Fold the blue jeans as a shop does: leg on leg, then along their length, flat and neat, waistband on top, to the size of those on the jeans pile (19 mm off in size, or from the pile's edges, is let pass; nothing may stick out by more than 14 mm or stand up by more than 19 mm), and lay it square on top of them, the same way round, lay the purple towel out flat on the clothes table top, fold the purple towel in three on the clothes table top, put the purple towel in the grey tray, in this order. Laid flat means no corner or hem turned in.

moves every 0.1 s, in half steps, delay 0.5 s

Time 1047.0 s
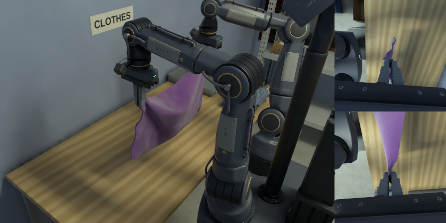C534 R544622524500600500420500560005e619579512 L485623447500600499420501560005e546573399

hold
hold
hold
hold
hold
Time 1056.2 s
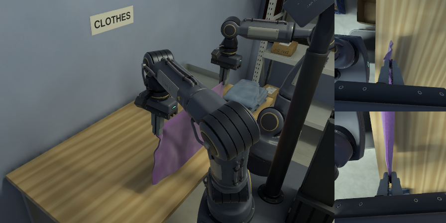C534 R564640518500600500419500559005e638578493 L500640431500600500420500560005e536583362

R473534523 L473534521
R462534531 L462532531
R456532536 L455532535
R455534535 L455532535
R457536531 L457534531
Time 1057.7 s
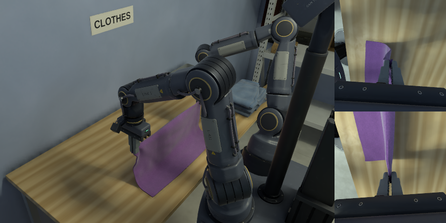C534 R543673534500600500419500559005e614582519 L478673447500600499420500560005e531575401

R470540525 L467538524
R467538524 L467538524
R467536524e464534530 L467536524
R469534523 L469534523
R473530521 L471530522
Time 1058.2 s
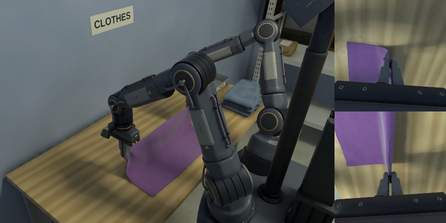C534 R533684542500600500419500559005e602588528 L469684455500600500420500560005e522580416

R474526520 L472526519
R473522521 L472522519
R473520521 L473520521
R473518521 L473518521
R473516521 L473516518
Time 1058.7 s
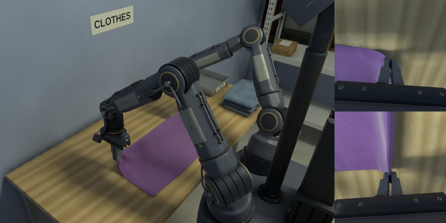C534 R524695548500600500420500559005e592596536 L460694461500600500420500560005e514588427

R476514519 L475514517
R480514515 L480512515
R485512510 L485512510
R490510507 L490512507
R496510505 L493510504
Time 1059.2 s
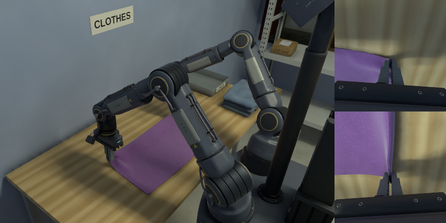C534 R517701554500600500420500559005e585603539 L452700467500600500420500560005e507595434

R496510505 L495510503
R496510502 L496510502
R498510501 L496508502
R498508501 L497506499
R500506500 L499508498
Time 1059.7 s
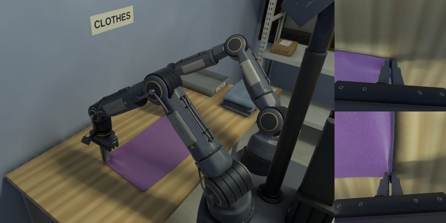C534 R512704557500600500419500559005e580608541 L447704470500600500420500560005e503600437

R502504499
L502502499
hold
hold
R502498499500500500509 L502498499500500500510
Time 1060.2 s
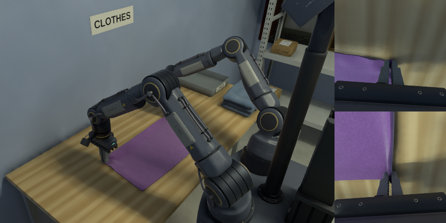C534 R511707558500600500420500559005e578610542 L446707471500600500420500560005e502602439

R499500498 L504500498500500500509
R498500496500500500521 L504502500500500500521
R496500497 L503502501
R496500500500500500526 L499500503502500499523
R495500503 L496498505
R492498506500500500512 L492498506500500500536
R490498507 L490498507
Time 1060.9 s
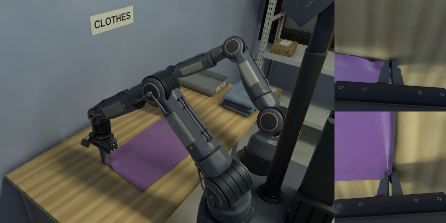C534 R511708558500600500420500559005e578611542 L446708471500600500420500560005e501603439

R490500507 L488500506
R490500507 L490500507
R490498507 L492500506
R491498505 L492496506
R495496503 L493494504
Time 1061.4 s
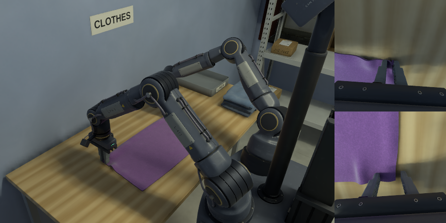C534 R509708559500600500420500559050e576612542 L445708473500600500420500560014e501604439

R498488501 L498488501
R500480500 L502482499
R502474499 L501476497
R502472499 L499472498
R502470499 L501468497
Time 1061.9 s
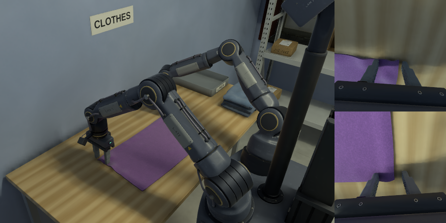C534 R506708561500600500420500559050e574614542 L443708475500600500420500560050e499606441

R502468499 L501468497
R503468501500504500500 L500468496501502502500
R503468501500510500500 L500470496500508500500
R507468501502520499500 L502470495500520500500
R510468502502528499500 L501470493500530500500
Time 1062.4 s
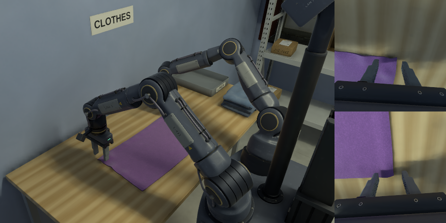C534 R506703561500600500420500559050e575612542 L442703475500600500420500560050e500605440

R518468500500534500500 L503470487500534500500
R525468501500536500500 L505470484500536500500
R530468501500536500500 L508468480500536500500
R534468500500534500500 L509470478500534500500
R541468501500536500500 L509472473500536500500
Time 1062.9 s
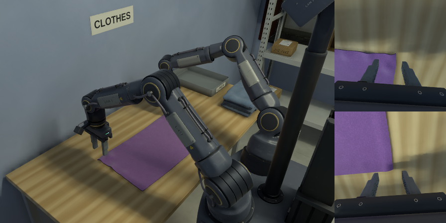C534 R507695562500600500425500566050e577608540 L442695474500600500424500565050e502601437

R546470501500536500500 L510474472500536500500
R550472501500536500500 L511476469500534500500
R553474502500534500500 L513476469500534500500
R555476501500532500500 L512480467500532500500
R557476502500530500500 L513480464500530500500
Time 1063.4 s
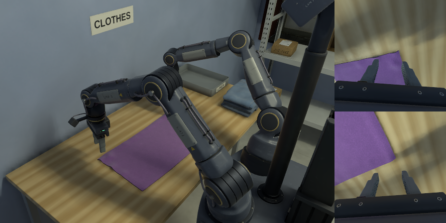C534 R513687562500600500449500586050e583602537 L443687470500600500449500586050e503596430

R555480501500528500500 L514484466500528500500
R552482500500526500500 L513486469500526500500
R550484501499526498500 L510488468500526500500
R547486500499524498500 L511490469500524500500
R543490500500520500500 L510492475500520500500
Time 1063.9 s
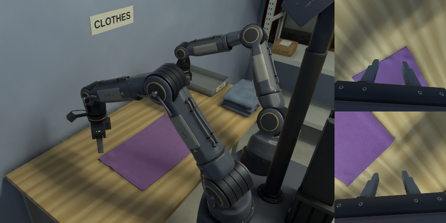C534 R526680563500600500479500598050e593593533 L446681462500600500479500598050e506591422

R538490500500516500500 L509494478500516500500
R525494501 L506494486
hold
R502500499500500500500
hold
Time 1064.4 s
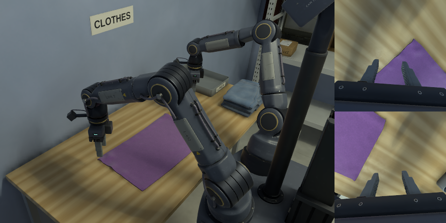C534 R540676564500600500504500600050e603588528 L449678454500600501504499600050e508587413

R501498497
hold
hold
hold
hold
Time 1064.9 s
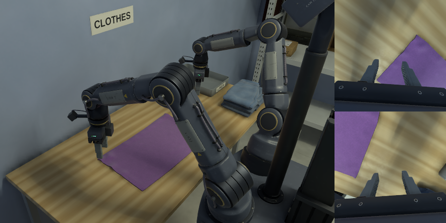C534 R545675564500600500511500599050e606586526 L450677451500600501511499599050e509585411

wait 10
R494500480500504500500 L501500502500504500500
R487502462500506500500 L498500505500506500500
R482502448500506500500 L496500509500506500500
R481502445500508500497 L495500512500506500500
R478504439500508500500 L496500513500508500500
R475504434500508500500e493498495 L496502513500510500497
R474506428500510500500 L496504513501510502500
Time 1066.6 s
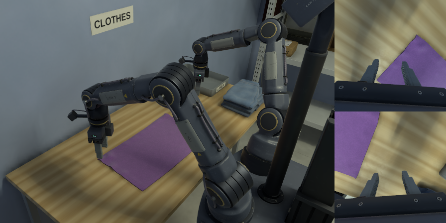C534 R544675563500600500512500599050e606586526 L450677451500600501512499599050e509586411

R473508426500510500500 L496504513503510501500
R468508420500510500500 L495506516502510499500
R464510417500512500497 L495508516500510500500
R462512414500512500500 L495508516500510500500
R463512411501512502500 L496508518502512499500
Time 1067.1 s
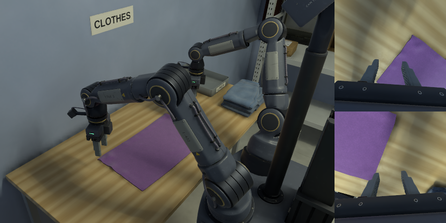C534 R538676547500600500519500598047e605584523 L448678455500600500519500598050e507587413

R460512410501512502500 L496510518502512499497
R458514409498514501497 L496512518500512500500
R458516409498514501500 L497514515500512500496
R456516410500514500500 L498514517503512501500
R453516409500512500500 L498516517503514501500
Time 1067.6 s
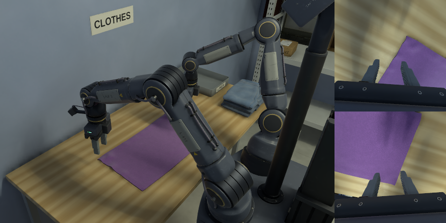C534 R530679526501600500530499596044e598584520 L446680459500600501528499596047e505590416

R454516411500512500500 L497516515500512500500
R452518412501512502500 L497516515500512500500
R452520412501510502500 L499516516500512500497
R452520416502508499500 L498516514503512501500
R453520418502510499500e433530458 L500516513503512501500
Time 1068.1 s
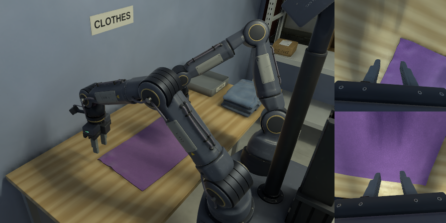C534 R518683502501600501541499591041e584585514 L445683464501600502539498592043e502593419

R455522422500510500500 L500516513500510500500
R457522425500508500500 L501518515500510500500
R460520431501508502500 L502520512502510499500
R460522431501508502500 L503522510502508499500
R463520441502506499500 L502522508500506500500
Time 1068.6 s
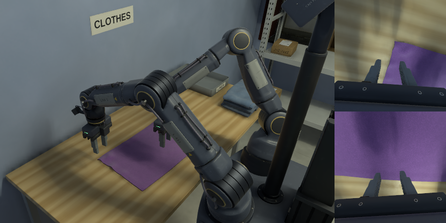C534 R505688478501600502550498586041e567589503 L444688468502600503550497587040e499596422

R465520446502506499500 L503522510500506500500
R469518448501506502500 L502520508500506500500
R471518452500506500500 L502518508500506500500
R474516457502506499500 L502516508503506501500
R478516466 L503514505503506501500
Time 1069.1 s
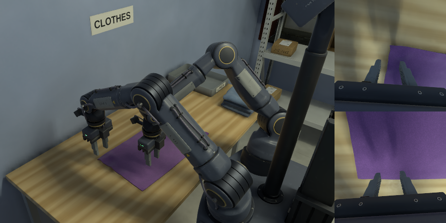C534 R493694458502600503557497582041e552598490 L443694472503600503557496582040e496600424

R488508481501502502500 L504508503
R497502495
hold
hold
hold
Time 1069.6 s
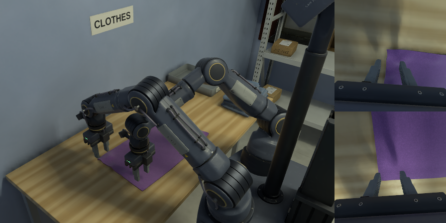C534 R485700444504600504562494578041e544607478 L443700474503600504562495579040e494603427

hold
R504498503 L503498501
R502498504
R502498504
L503498501
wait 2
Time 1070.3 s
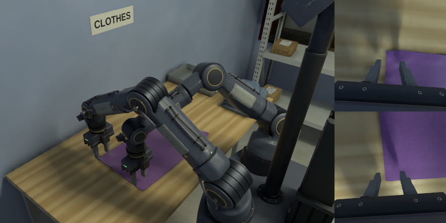C534 R483701442503600504563495578041e542609475 L443701474503600504563495578040e493604427

R504506500 L504504503
R506514499 L504514503
R506520499 L506520504
R508520498 L508522503499498498500
R508520498 L508520503
R506516499 L505516502
R504510500 L503508501
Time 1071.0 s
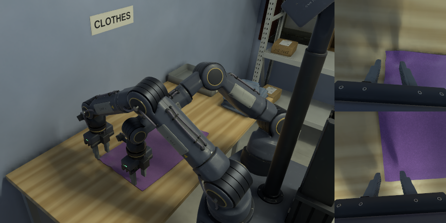C534 R483702442503600504563495578041e542609475 L443701475503600504563495578040e493604427

hold
L503498501
hold
hold
hold
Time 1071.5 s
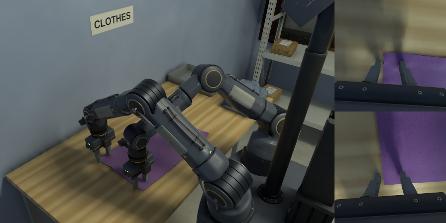C534 R484707442503600504563495578041e541611475 L444707475504600504562495578040e492606429

hold
R503502501 L502502499
R503504501 L502504499
R503506501 L503504501
R503504501 L503502501
R503506501 L503502501
L503504501
L503504501
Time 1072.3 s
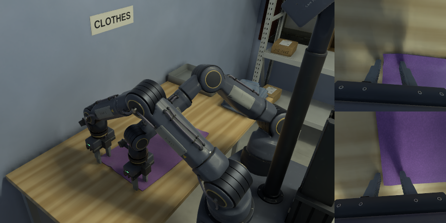C534 R484708442503600504563495578041e541611475 L444708475504600504562495578040e492607429

L503504501
hold
hold
R503504501498498501497 L503502501498500501497
hold
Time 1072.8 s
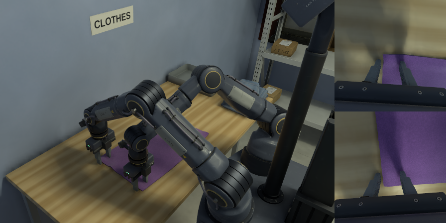C534 R484709442503600505563494578041e541612475 L444709475504600504562494578040e491607429

L503504501499500503500
R503504501499500498497 L504502500
R504504503 L504502500500500500497
R504502503500500500497 L505504502
R504504503 L505504502500500500497
R504504503500500500497 L506502504500500500500
R506502504 L505502502502500499497
R506504504502500499497 L506504504
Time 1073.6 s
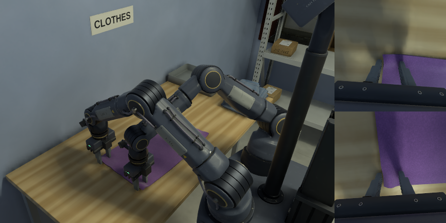C534 R484709442504600504562494578036e541612475 L445709476503600504562495578037e492607429

L505502502501500497497
R505504504502500499497 L506502504
R507504505502500499500 L505502504502500499497
R506504504502500499497 L506502504502500499500
R505502504504500498500 L505504502502500499497
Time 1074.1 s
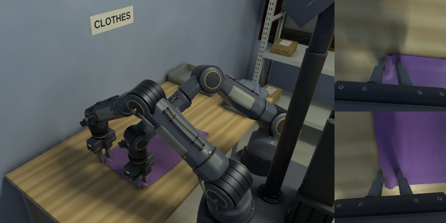C534 R485709443505600504562494578030e541612475 L445709476504600505562493578028e491607429

R505504504503498496497 L506502504
L506502504501500497497
R506504504502500499497 L506502504503500496500
L504502503504500498497
R505504504502500499497 L504504503
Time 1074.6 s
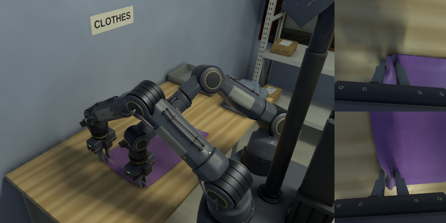C534 R486709443506600507562491578021e541612475 L446709477505600507562491578022e491607428

R504504503 L503504501500500500497
R503504501500500500497 L503502501
L502502499498500501497
R503504501500500500497
L502504499
